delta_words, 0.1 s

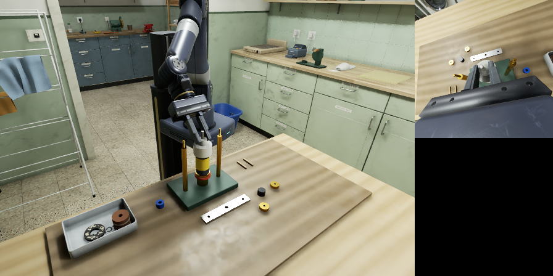R -11 347 629, 41 71 -58, -82 0 -58, 23. Base. Camera 1360, 0 48 88, 100 -1 0

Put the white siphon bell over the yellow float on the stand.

R down 27 tipaway 0 close 6 B500500500
